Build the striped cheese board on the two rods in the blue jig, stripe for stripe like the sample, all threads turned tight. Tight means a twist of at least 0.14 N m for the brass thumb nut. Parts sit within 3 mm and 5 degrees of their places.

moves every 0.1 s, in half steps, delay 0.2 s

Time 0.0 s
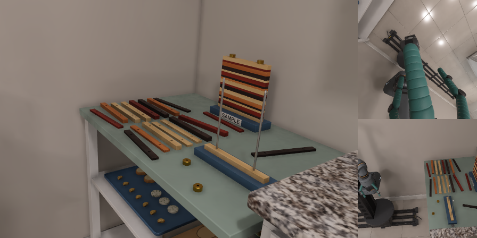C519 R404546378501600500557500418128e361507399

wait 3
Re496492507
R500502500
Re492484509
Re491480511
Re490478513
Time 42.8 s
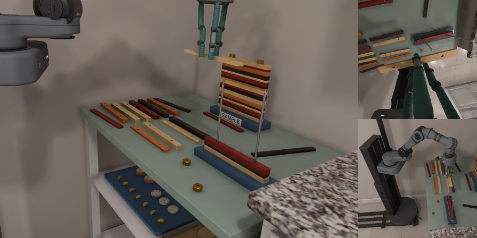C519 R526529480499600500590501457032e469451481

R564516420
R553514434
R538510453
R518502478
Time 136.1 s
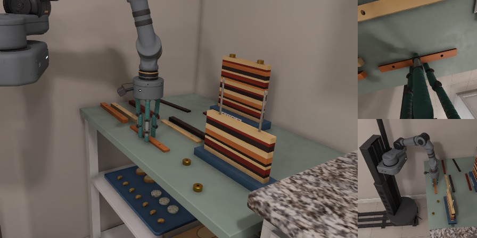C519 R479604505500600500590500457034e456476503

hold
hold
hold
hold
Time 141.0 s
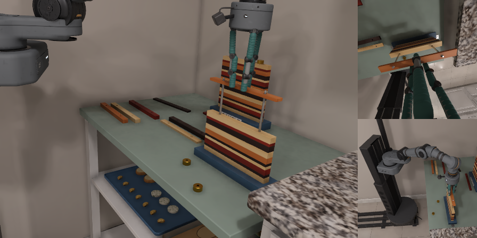C519 R544543455500600500591501458032e486471463

hold
R500498500497500498500
R500492500
R502492501
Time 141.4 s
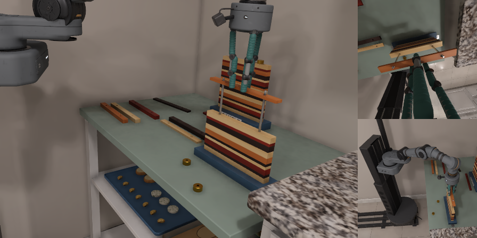C519 R544544455499600501591501458032e486472463

hold
hold
R500504500
R499508502
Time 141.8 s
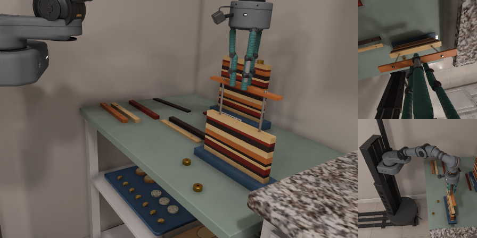C519 R544542455500600499591500458032e486471464

R500508500
hold
R500502500
hold
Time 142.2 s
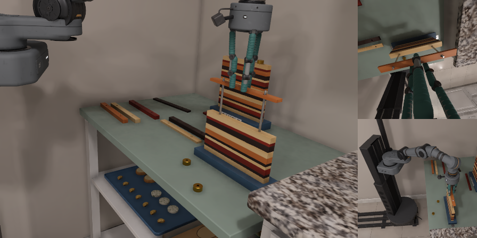C519 R544544455500600500591500458032e486471464

hold
R500516500
R500538500
R500562500
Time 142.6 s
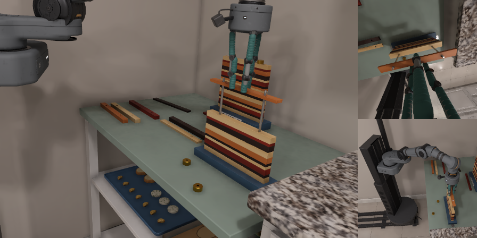C519 R544544455500600500591500458032e486471464

R502574501
R500570500
R500556500
R500538500
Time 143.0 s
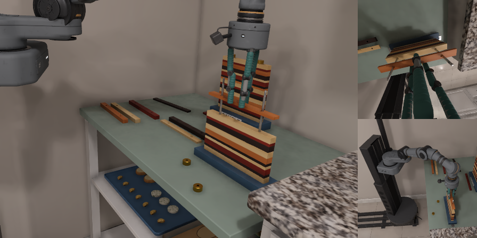C519 R544556455500600500591500458032e487476465

R500524500
hold
R500502500
hold
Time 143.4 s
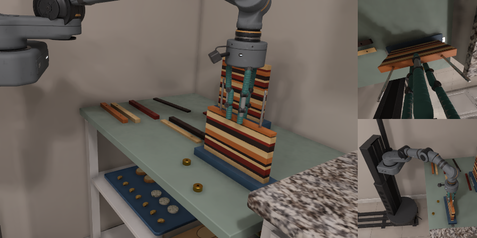C519 R544566455500600500591500458032e487480466

hold
hold
R500500500500498500510
hold
hold
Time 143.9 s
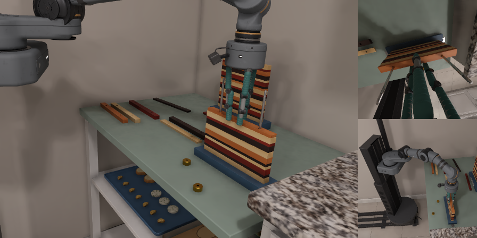C519 R544566455500600500591500457032e487480466

hold
hold
hold
R500476500
R500448500502500501500e498484496
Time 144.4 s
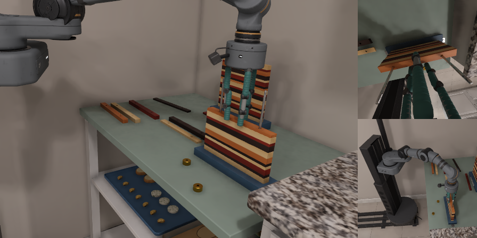C519 R544566455500600500591500458042e487480466

R500422500
R500404500
R498396503
R495398511
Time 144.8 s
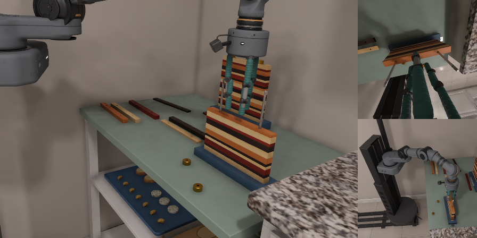C519 R544556455500600500591500458042e487476465

R490412539
R482432567503500499500
R477460591504498498500
R474486604505498496500e461470570
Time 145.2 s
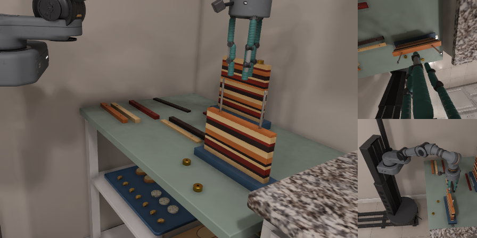C519 R543534458500600500591500458042e485467465

R474502604503498495500
R472508603503498495500
R473514601505498496500
R474522599505498496500
